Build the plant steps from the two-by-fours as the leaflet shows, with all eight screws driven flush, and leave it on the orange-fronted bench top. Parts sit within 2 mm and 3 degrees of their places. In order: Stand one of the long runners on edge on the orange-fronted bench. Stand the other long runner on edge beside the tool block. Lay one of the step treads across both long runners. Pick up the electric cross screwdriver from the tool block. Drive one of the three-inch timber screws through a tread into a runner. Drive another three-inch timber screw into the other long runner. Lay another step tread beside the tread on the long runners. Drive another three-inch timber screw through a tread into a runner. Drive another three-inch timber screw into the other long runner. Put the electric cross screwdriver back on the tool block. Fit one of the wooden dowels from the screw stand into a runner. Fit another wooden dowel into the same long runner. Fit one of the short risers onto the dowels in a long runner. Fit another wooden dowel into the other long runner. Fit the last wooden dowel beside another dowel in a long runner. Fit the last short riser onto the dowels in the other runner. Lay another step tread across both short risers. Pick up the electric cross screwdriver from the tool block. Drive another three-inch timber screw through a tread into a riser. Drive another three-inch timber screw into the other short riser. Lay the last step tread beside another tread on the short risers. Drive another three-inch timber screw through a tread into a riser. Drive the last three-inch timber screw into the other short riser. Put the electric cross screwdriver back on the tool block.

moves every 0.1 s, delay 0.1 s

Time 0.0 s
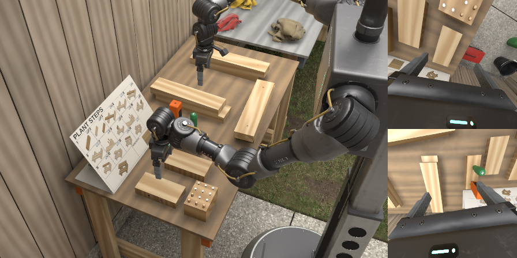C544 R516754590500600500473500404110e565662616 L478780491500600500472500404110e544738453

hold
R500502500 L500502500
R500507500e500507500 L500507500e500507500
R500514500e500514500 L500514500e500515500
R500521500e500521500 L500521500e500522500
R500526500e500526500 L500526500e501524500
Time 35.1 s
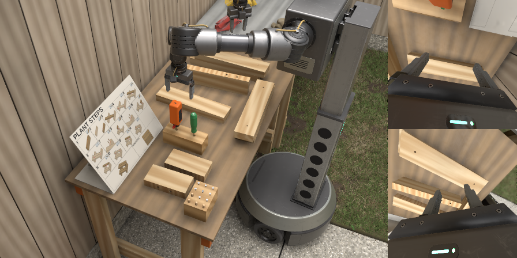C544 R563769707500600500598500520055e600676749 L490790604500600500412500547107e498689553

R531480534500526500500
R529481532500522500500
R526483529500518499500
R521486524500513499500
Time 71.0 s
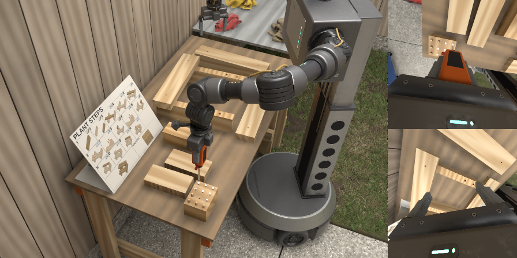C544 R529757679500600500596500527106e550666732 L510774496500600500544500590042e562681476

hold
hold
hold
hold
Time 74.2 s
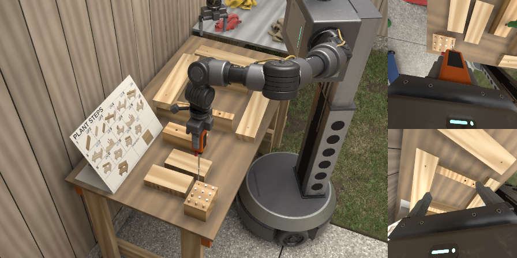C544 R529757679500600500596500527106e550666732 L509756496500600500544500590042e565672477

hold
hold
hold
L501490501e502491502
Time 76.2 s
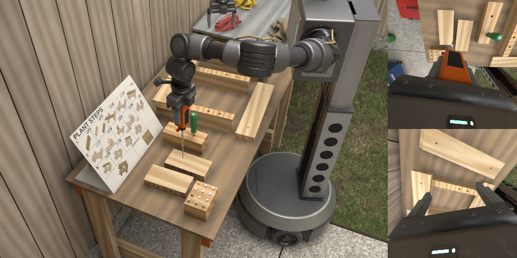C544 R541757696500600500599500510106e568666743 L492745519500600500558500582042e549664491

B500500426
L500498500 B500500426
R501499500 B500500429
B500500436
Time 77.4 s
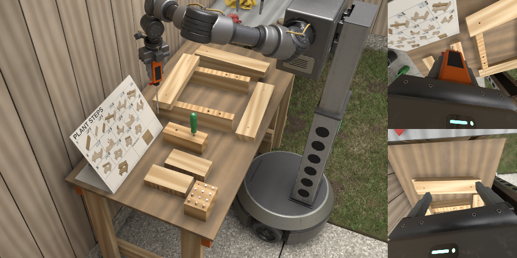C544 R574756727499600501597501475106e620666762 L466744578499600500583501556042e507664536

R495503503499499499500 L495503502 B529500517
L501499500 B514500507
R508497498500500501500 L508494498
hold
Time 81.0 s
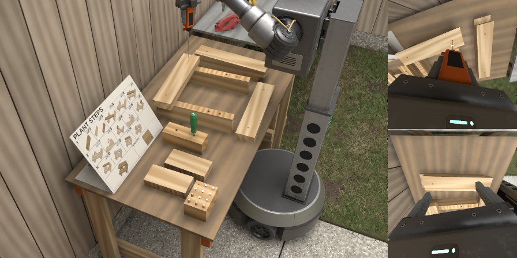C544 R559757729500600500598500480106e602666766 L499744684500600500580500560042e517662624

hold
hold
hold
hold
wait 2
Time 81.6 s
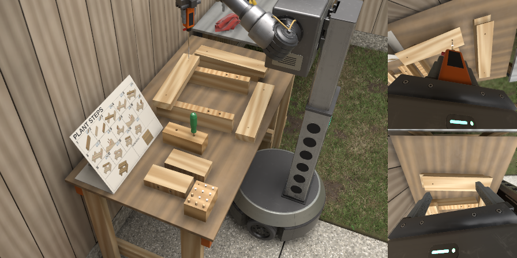C544 R559757729500600500598500480106e602666766 L500744684500600500580500560042e517662624

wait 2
L499499499
hold
L500498499
hold
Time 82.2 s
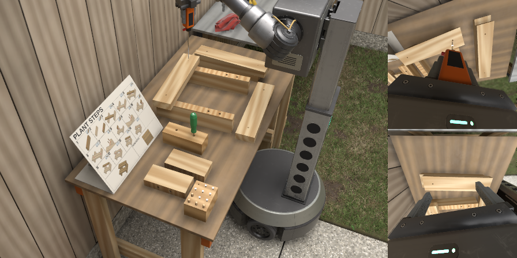C544 R559757729500600500598500480106e602666766 L499745684500600500580500560042e517662624

hold
L499508501
L498517503
L498523502
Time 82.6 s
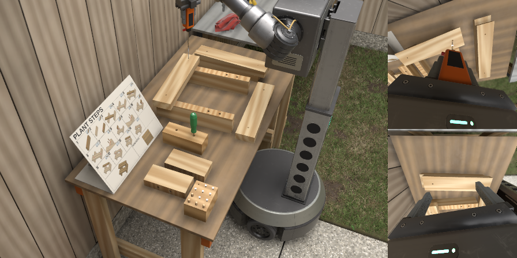C544 R559757729500600500598500480106e602666766 L499746684500600500580500560042e517662624

L499523501
L500521500
L500517499
L501512499
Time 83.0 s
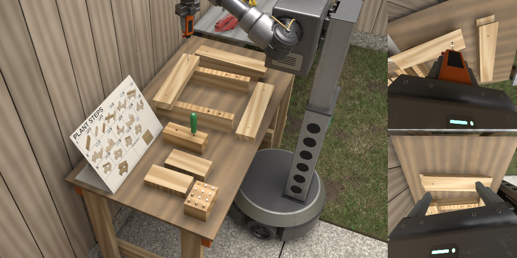C544 R559757729500600500598500480106e602666766 L499755684500600499580500560042e515668626

L501507500
L501503500
hold
hold
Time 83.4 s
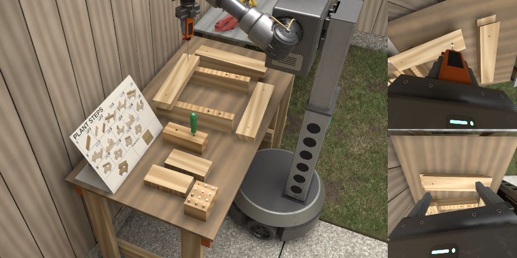C544 R559757729500600500598500480106e602666766 L499758684500600500580500560042e514670626

hold
hold
L500504500
L500506500
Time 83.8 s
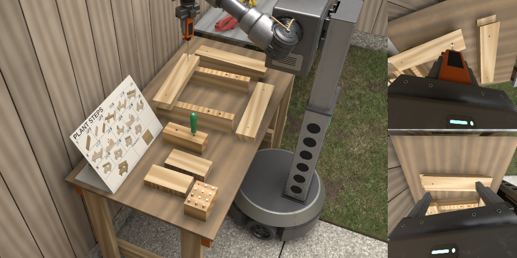C544 R559757729500600500598500480106e602666766 L499758684500600500580500560042e514670626

L500509499
L500512499
L500515500
L499517500
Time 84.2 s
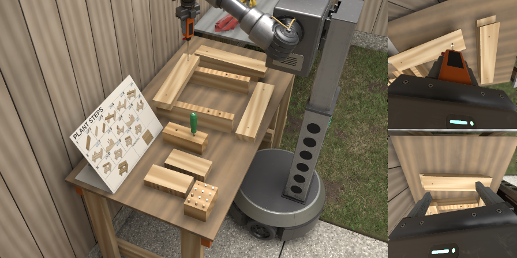C544 R559757729500600500598500480106e602666766 L499758684499600500580500560042e514671626

hold
L499518499
L500519500
hold
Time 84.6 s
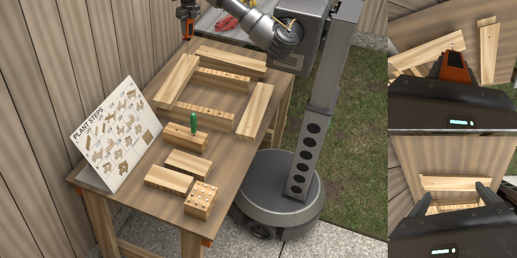C544 R560757729500600500598500480106e602666766 L499758684499600500580501560042e514671626

L500519500
hold
L500519500
hold
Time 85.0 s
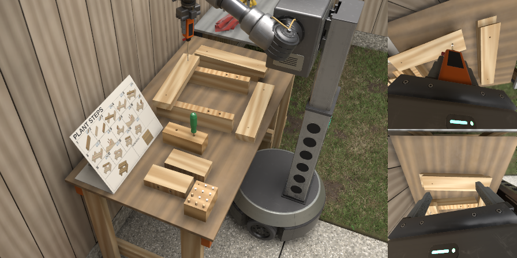C544 R560757729500600500598500480106e602666766 L499759684498600500580501560042e514671626

L500519500
hold
L499519500
hold
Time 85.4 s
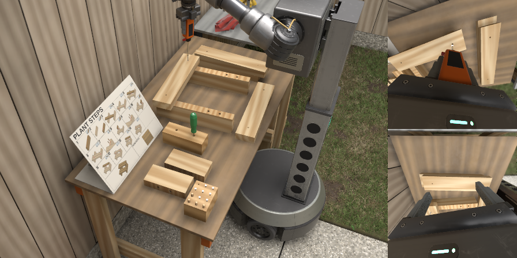C544 R560756729500600500598500480106e602666766 L499759684498600500580501560042e514671626

L500519500
L500519500
L500519500
L500519501
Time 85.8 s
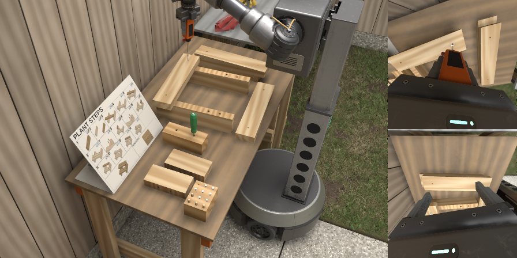C544 R560756729500600500598500480106e602666766 L499760684498600500580501561042e514672626

L500520501
hold
hold
hold
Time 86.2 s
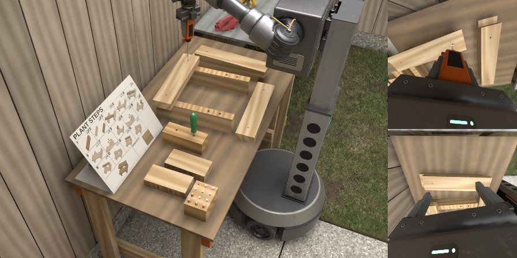C544 R560756729500600500598500480106e602666766 L499760684498600500579502561042e514672627

L499519500
L499520500
hold
hold
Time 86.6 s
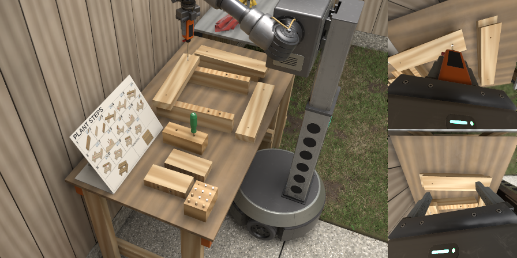C544 R560756729500600500598500480106e602666766 L499760684498600500579501561042e514672627

hold
L500519500
L500519500
L500519500
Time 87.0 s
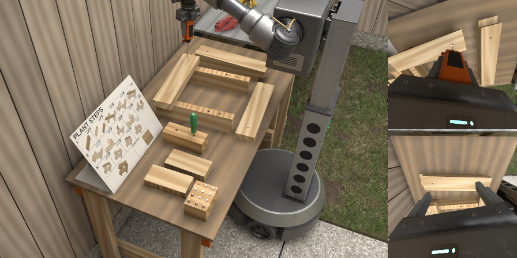C544 R560756729500600500598500480106e602666766 L499761684498600500579501561042e514673626

L500519500
L500519500
L500519501
L500520501
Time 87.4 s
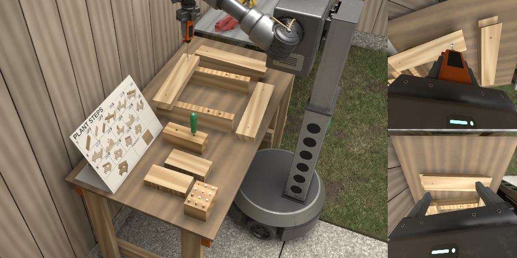C544 R560756729500600500598500480106e602666766 L499761684498600500579501561042e513673626

hold
hold
hold
L499519500
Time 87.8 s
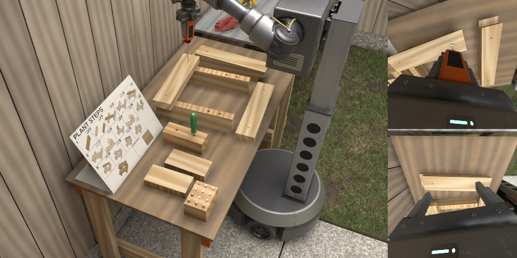C544 R560756729500600500598500480106e602666766 L499761684498600500579502561042e514673627

L499520500
hold
L500519500500502498500
L500519500
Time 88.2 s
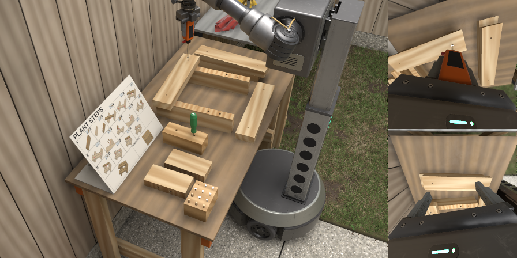C544 R560756729500600500598500480106e602666766 L499762684498600500579501561042e513673627

L500520500
hold
hold
L500520501
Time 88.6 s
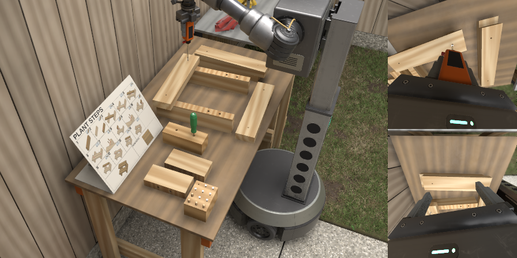C544 R560756729500600500598500480106e602666766 L499762684498600500579501561042e513674626

hold
hold
L500520500
hold
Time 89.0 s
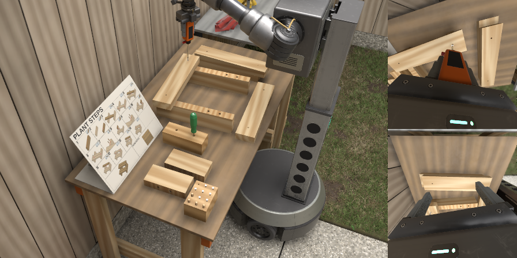C544 R560756729500600500598500480106e602666766 L499763684498600500579501562042e513674627

hold
L500520501
hold
L500520501
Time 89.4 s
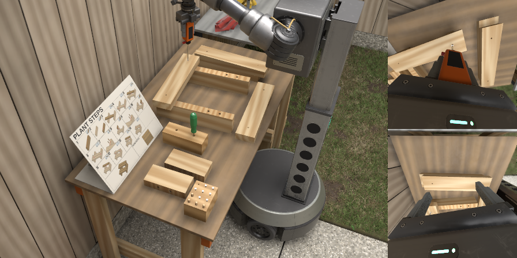C544 R560756729500600500598500480106e602666766 L499763684499600500579501562042e513674626

hold
L500520500
hold
L500520500
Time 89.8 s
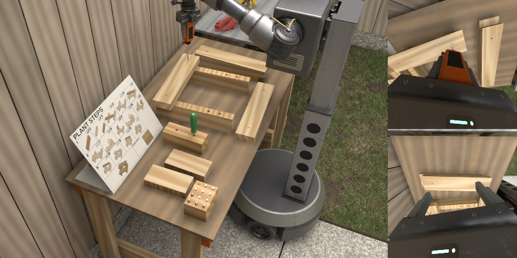C544 R560756729500600500598500480106e602666766 L499763684498600500579501562042e513674627

hold
L500520501
L500520501
hold
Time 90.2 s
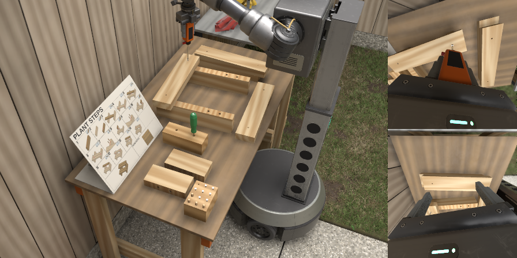C544 R560756729500600500598500480106e602666766 L499764684499600500579501562042e513675627

L500520500
L500520500
L500520500
hold
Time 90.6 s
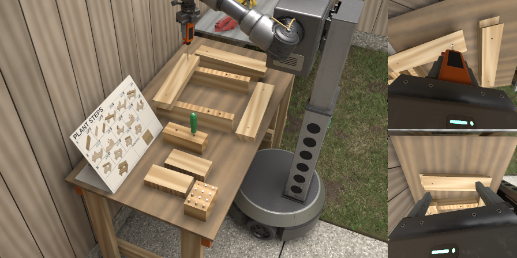C544 R560756729500600500598500480106e602666766 L499764684499600500579501562042e513675627

L500520501
L500520501
hold
hold
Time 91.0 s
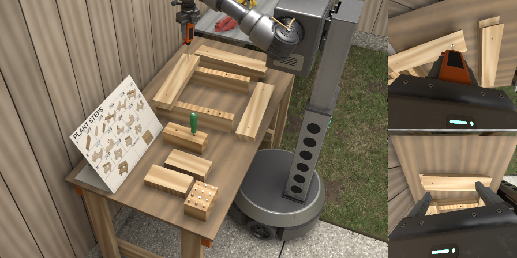C544 R560756729500600500598500480106e602666766 L499764684499600500579501562042e513675627

hold
hold
hold
L500519500
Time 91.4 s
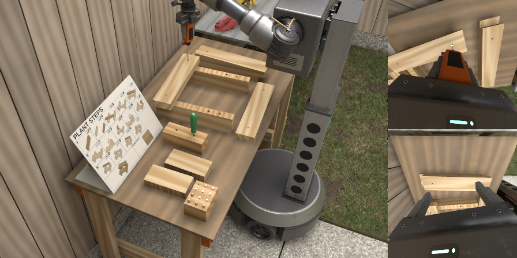C544 R560756729500600500598500480106e602666766 L499764684499600500578501562042e513675627

L500519500
L500519500
L500520501
hold
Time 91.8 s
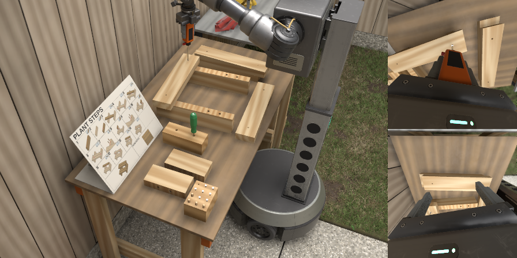C544 R560756729500600500598500480106e602666766 L499765684499600500578501562042e513675627

hold
hold
L500519500
L500519500
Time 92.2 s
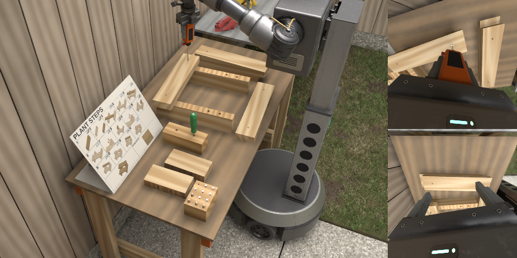C544 R560756729500600500598500480106e602666766 L499765684499600500578501562042e513676627

L500519500
L500520500
hold
hold
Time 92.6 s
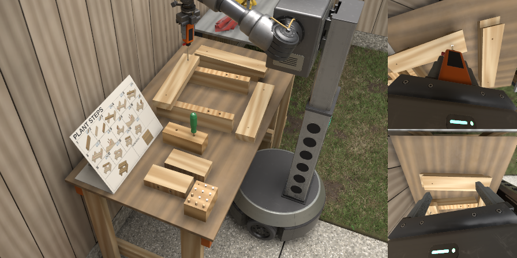C544 R560756729500600500598500480106e602666766 L499765684499600500578501562042e513676627

L500520501
hold
hold
L500520500
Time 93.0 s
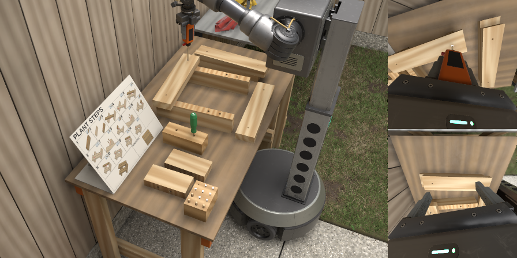C544 R560756729500600500598500480106e602666766 L499766684499600500578501562042e513676627

L500520500
hold
L500520501
hold
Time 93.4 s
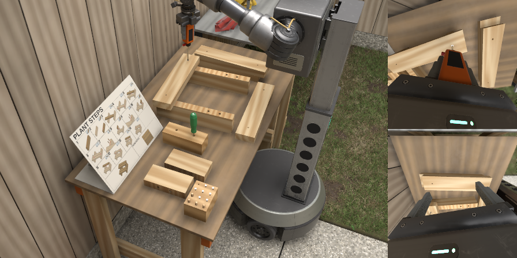C544 R560756729500600500598500480106e602666766 L499766684499600500578501562042e512676627

L500520501
hold
L500520500
L500520500
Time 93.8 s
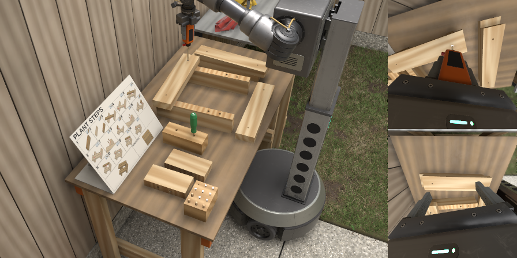C544 R560756729500600500598500480106e602666766 L499766684499600500578501562042e513677627

hold
L500520501
L500520501
hold
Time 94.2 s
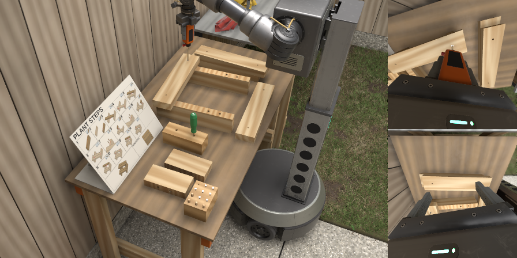C544 R560756729500600500598500480106e602666766 L499767684499600500578501562042e513677627

L500520500
L500520500
hold
hold
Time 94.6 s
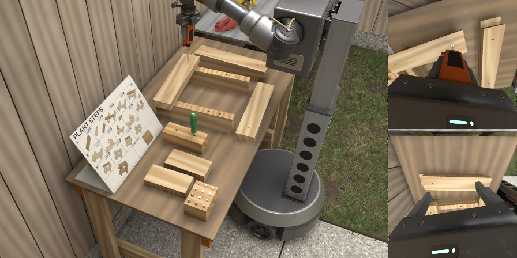C544 R560756729500600500598500480106e602666766 L499767684499600500578501563042e512677627

L500521501
hold
hold
hold
hold
